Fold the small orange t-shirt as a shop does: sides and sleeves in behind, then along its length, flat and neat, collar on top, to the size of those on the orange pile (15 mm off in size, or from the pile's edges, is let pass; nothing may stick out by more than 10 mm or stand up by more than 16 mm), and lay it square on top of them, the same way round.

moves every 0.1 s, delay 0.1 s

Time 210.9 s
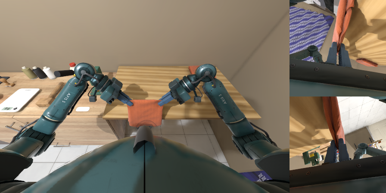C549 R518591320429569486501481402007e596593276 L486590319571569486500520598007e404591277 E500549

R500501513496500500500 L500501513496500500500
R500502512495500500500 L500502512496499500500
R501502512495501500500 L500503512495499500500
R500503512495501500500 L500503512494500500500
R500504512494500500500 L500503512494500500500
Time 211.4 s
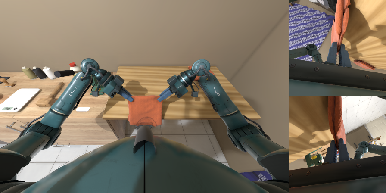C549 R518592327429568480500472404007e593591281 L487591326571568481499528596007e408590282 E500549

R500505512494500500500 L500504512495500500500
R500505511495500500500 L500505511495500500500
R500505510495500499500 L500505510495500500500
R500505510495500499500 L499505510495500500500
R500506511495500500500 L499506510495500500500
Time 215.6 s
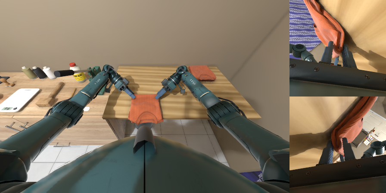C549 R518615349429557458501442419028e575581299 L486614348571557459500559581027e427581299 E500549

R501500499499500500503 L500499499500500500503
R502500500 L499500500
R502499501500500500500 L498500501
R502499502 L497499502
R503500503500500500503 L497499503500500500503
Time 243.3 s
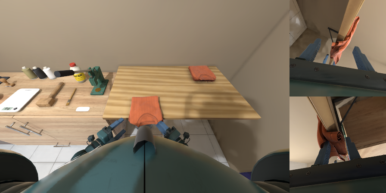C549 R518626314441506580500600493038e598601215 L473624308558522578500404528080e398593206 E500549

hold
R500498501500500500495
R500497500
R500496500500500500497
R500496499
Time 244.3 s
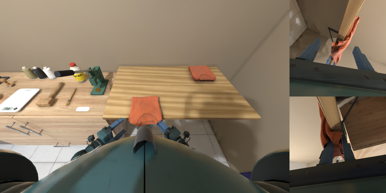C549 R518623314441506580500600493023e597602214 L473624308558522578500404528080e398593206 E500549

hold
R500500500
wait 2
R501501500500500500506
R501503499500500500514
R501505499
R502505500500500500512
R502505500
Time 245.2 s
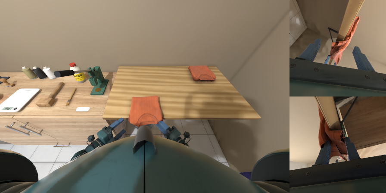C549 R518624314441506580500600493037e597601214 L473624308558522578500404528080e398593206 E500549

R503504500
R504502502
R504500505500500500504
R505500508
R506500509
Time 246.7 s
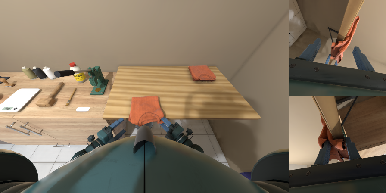C549 R522624317440510580500599488038e600600216 L473624308558522578500404528080e398593206 E500549

R500496498497501500500
R500496498497500500497
R500496499
R500496499498500500497
R500497500497500500500
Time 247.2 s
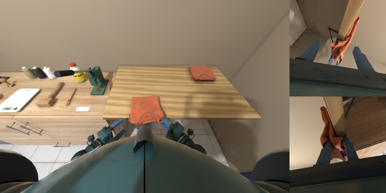C549 R522621317441513580500599484032e597601212 L473624308558522578500404528080e398593206 E500549

R500497500497500500497
R500497500498500500500
R500498500498500500500
R500499500
hold
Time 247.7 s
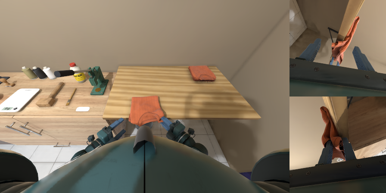C549 R522620316441517579500598479026e594601210 L473624308558522578500404528080e398593206 E500549

hold
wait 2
L501500499500500500495
L502500498501502500500
L504500496502504499490
L506499493502506498500
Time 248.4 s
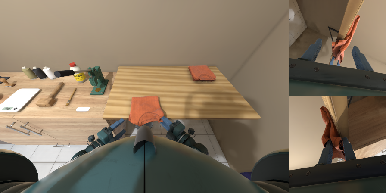C549 R522620316441517579500598479026e594601209 L473624307560521577500404527071e397593206 E500549

L509498490503508498487
L511498490504509498500e481492521
L513498490505509498488
L513498492504508499500
L513498493504506499494
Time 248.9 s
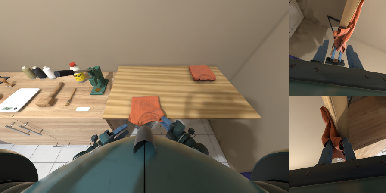C549 R522619316441517579500598479026e594601209 L479623302571514569500402520044e389589215 E500549

L514498496504503499500
L515498498503501500494e508508502
L516498499503500500500e510510501
L517498499503500500495e511511500
L518498500503500500500e513512500
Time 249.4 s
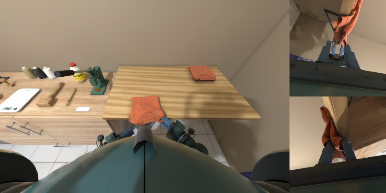C549 R522620316441517579500598479026e594601209 L487622301574509567500401514028e391592218 E500549

L519498500502500500496e514512500
L518498499502500500500
L518498499502500500500
L518499500
L517499500
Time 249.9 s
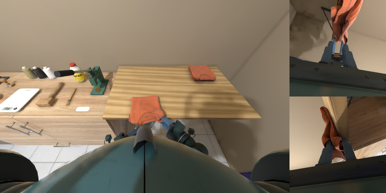C549 R522620316441517579500598479026e594601209 L497621301574506567500400509023e399599217 E500549

L517498501501500500500
L516499502
L510499502e508505502
Le500501504
Le496499505
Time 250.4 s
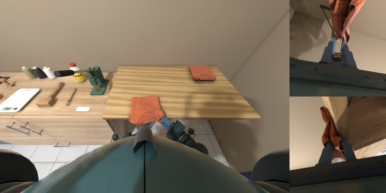C549 R522620316441517579500598479026e594601209 L504620301573505568500400508023e408604216 E500549

Le495499506
Le494499508
L500499500e493498510
Le490497514
Le487496520
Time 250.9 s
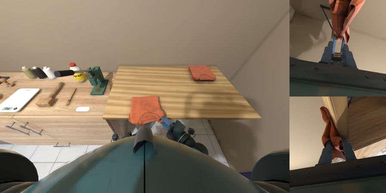C549 R522620316441517579500598479026e594601209 L504620301573506568500400509023e405603220 E500549

Le486495525
Le485494529
Le486493531
Le487491533
Le489490533
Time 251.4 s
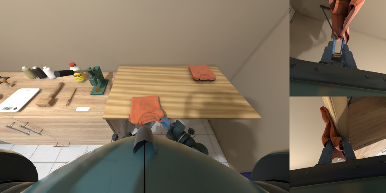C549 R522619316441517579500598479026e594601209 L504620301573506568500400509023e397600233 E500549

L500500501e492490533
Le494490532
Le496490532
Le497489532
Le499488532
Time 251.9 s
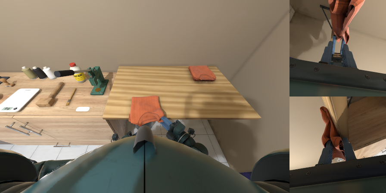C549 R522620316441517579500598479026e594601209 L504620301574506568500400509023e393595251 E500549

Le501488532
L500500500e503488532
Le505487531
Le508486531
L503500502500500500497e511490528
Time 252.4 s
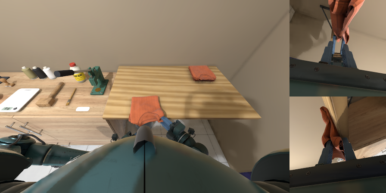C549 R522620316441517579500598479026e594601209 L504620301574506567500400509023e394588268 E500549

L510499505500499500500e514498521
L516499507500498500500e517504515
L516499507e517505510
L514499506500499500500e513505507
L510499505500499500500
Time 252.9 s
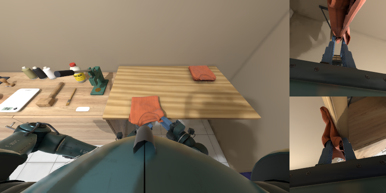C549 R522620316441517579500598479026e594601209 L510620304572506569500400509020e402587279 E500549

L506500503
hold
L500500500
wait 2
L501499502500499500500
L501498503500498500497
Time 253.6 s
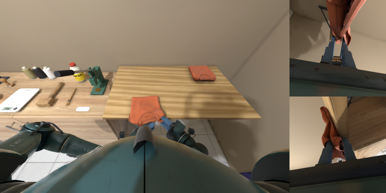C549 R522619316441517579500598479026e594601209 L513620305572506569500400509020e404588280 E500549

L502496504
L503496505500499501500
L504497506500498501500
L504497506500498500500
L504498506
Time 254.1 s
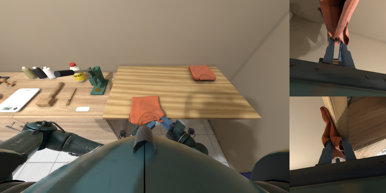C549 R522620316441517579500598479026e594601209 L514618308570507571500400509017e406589281 E500549

L505499507500499500500
L506500507500499500500
L506500507
L506500507500499500500
L506500506
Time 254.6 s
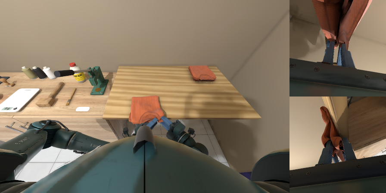C549 R522619316441517579500598479026e594601209 L517617311568506573500400509017e409589283 E500549

L505500505
L503500503
hold
hold
hold
R500499500500500500503 L499501499
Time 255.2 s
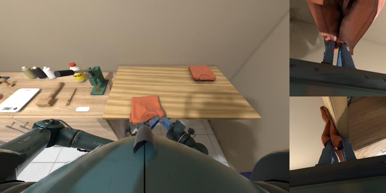C549 R522619316441517579500598479026e594601209 L519617313568506573500400509017e411590284 E500549

R500499500501500500506 L497501497
R500499500 L495501495500501500500
R500499499501500500504 L494501493500501500497
R499498499501500500500 L493501492500501500500
R499498499501500500503 L492500491500501500500
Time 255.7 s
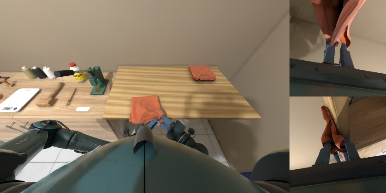C549 R522619316441516579500598480036e594601209 L517618311569507573500400509014e409589283 E500549

R500497499502500500500 L492501491500502500500
R500498499 L493501492
R500499499 L495500494
L497500497500500500503
R500499500 L498501499
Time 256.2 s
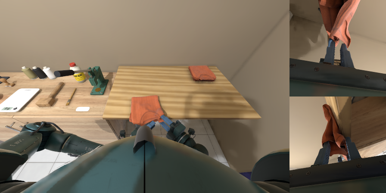C549 R522618316441514579500598482039e595601209 L513618307570507571500400509014e405589280 E500549

hold
hold
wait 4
L500503500500501500497
L499505500
L499507501
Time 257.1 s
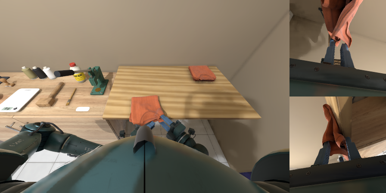C549 R522618316441514579500598482039e595601209 L513619307571507571500400509014e404589280 E500549

L500507502
L501504504
L502501506
L504500507
L505499508
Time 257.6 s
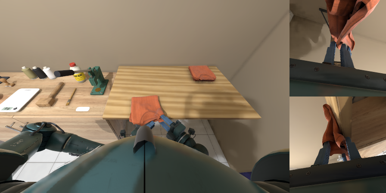C549 R522618316441514579500598482039e595601209 L513621309571507571500400509014e405589280 E500549

L504498507
L504498505e504498505
L503496504e504498505
L503495503e503498504
L502495502500500500497
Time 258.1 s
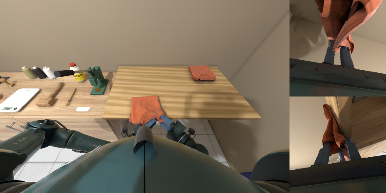C549 R522618316441514579500598482039e595601209 L515620312571507571500400509014e407588283 E500549

L502496502
hold
hold
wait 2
L500500500500499500503
hold
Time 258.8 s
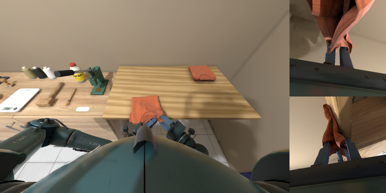C549 R522618316441514579500598482039e595601209 L516619313571506571500400509011e407588283 E500549

L500500500500500500497
hold
R500500500500500500503 L500500500500500500504
L501500501
R500500500500500500504 L502499502
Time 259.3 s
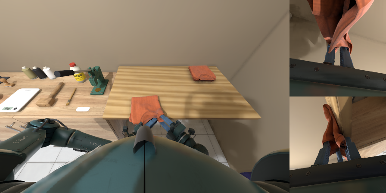C549 R522618316441514579500598482040e595601209 L516619313570506571500400509015e408588283 E500549

R500499500 L503499503
L504499504
L505499504
L505499503
L504499503
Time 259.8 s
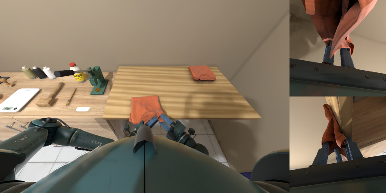C549 R522618316441514579500598482044e595601209 L518618314570506571500400509015e409588284 E500549

L502499502
hold
hold
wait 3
L500500500500500500494
hold
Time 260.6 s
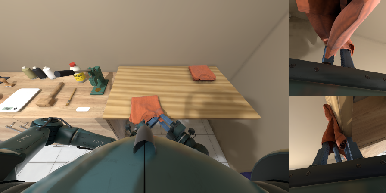C549 R522618316441514579500598482044e595601209 L519618315570506571500400509015e410588285 E500549

L501500501
hold
L500500500
hold
hold
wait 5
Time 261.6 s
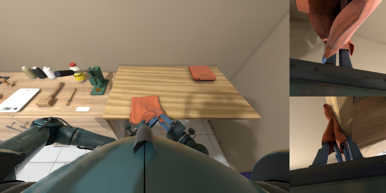C549 R522618316441514579500598482044e595601209 L519618315570507571500400509009e410588285 E500549

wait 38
L500500500500500500495
hold
L501500501
hold
hold
hold
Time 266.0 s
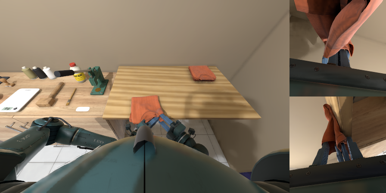C549 R522618316441514579500598482044e595601209 L519618315570507571500400509002e410588285 E500549

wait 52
L499500500
L498500500
L496500500
L495500501
L495500501
L495500501
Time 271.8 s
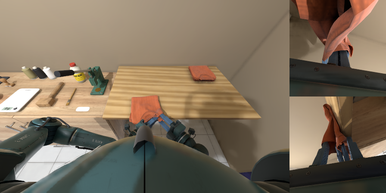C549 R522618316441514579500598482044e595601209 L517618316570506571500400509002e409588285 E500549

L495501501
L495501501
L494500500
L495500500
L496501501
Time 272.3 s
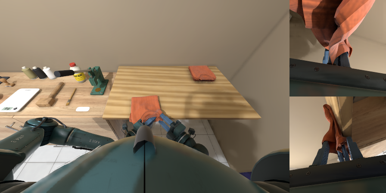C549 R522618316441514579500598482044e595601209 L514618316570507571500400509002e407587284 E500549

L497501501
hold
hold
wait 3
L499500500
R499500500 L498500499
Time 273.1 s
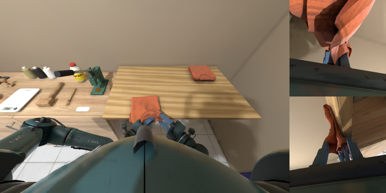C549 R522618316441514579500598482044e595601209 L514618316570506571500400509002e406586283 E500549

L497500499
R498500501 L497500499
R498499501 L497500498
R498499500 L496500498
L496500499
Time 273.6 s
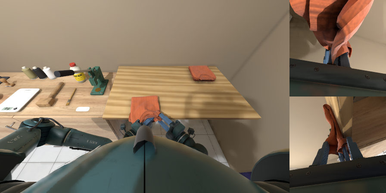C549 R521618316441514579500598482044e594601209 L512618315570507571500400509002e404586283 E500549

R498500500 L496500499
L496500499
R499499501 L496501499
R499499501 L497501499
hold
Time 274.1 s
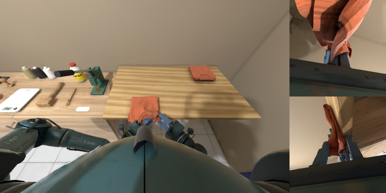C549 R520617316441514579500598482044e593602208 L510618315570506571500400509002e402585282 E500549

hold
hold
R500501499500500500497
R500502499500500500490
R500503499500500500490
R500504500501500500490
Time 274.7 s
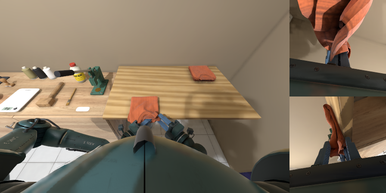C549 R520618316441514579500598482034e592602208 L510619315570506571500400509002e402585282 E500549

R500505500500500500490
R500506499500500500490 L500501500
R499506498500500500490
R499505499500500500493
R500505499
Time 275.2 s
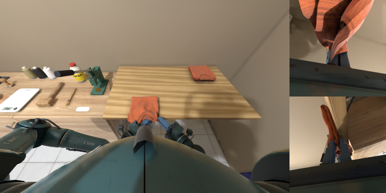C549 R520620315441514579500599483013e594602209 L510619315570506571500400509002e402585282 E500549

R500505499500500500495
hold
R500502500 L499501500
hold
hold
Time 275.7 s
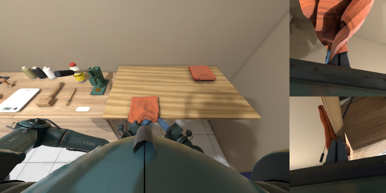C549 R520622315441514579500599483003e595601210 L510619315570506571500400509002e402585282 E500549

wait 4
L498501499
hold
L498501499500500500510
hold
hold
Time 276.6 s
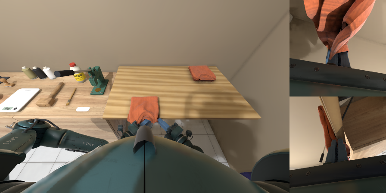C549 R520622315441514579500599483003e595601210 L509619314570506571500400509008e402585281 E500549

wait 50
L499500500
L497501499
L496501497
L495501496
L494501496
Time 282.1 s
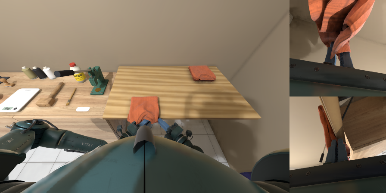C549 R520622315441514579500599483003e595601210 L508620314570506571500400509012e401585281 E500549

L494502496
L494503495
L494503494
L494504493
L494504492e497499498
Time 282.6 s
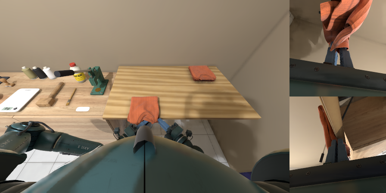C549 R520622315441514579500599483003e595601210 L504621311570506571500400509012e398585278 E500549

L494504491
L494504492
L494504490
L494503489500500500506
L494503489
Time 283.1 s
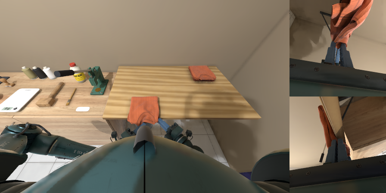C549 R520622315441514579500599483003e595601210 L501623306570506571500400509012e396585276 E500549

L494503490500500500504
L495502492
L496501494
L498501497
hold
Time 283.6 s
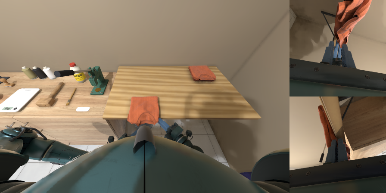C549 R520622315441514579500599483003e595601210 L498624301570506571500400509020e394585273 E500549

hold
hold
L500500500 E494501
E475505
E446512
E414519
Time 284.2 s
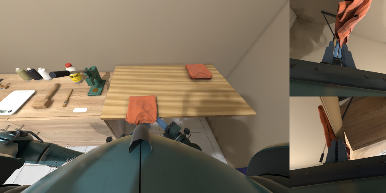C549 R515622316437514576501599483003e596601216 L494624301566506575500400509020e392585267 E497549

E385525
E363530
E349532
E345533
E352532
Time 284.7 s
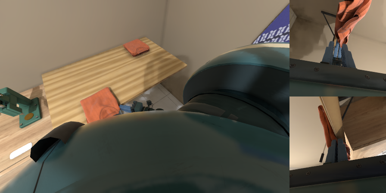C558 R460619309403514520511599487003e585599280 L452621284506506600494400507020e393582194 E458558

E367529
E392523
E424516
E457509
hold
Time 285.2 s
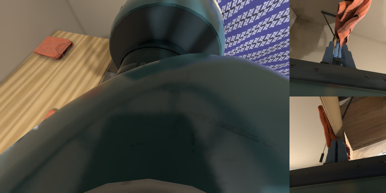C565 R423617273409514460517599496003e542597322 L432619248446506584491400502020e436580140 E423565

hold
hold
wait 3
E503500
E519496
E545490
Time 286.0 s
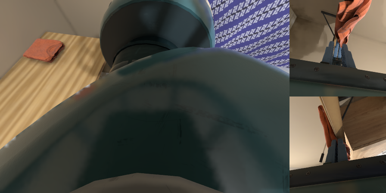C566 R422617270411514457517599497003e539596324 L432619246443506582491400502020e439580138 E421566

E577483
E607477
E632472
E648468
E655467
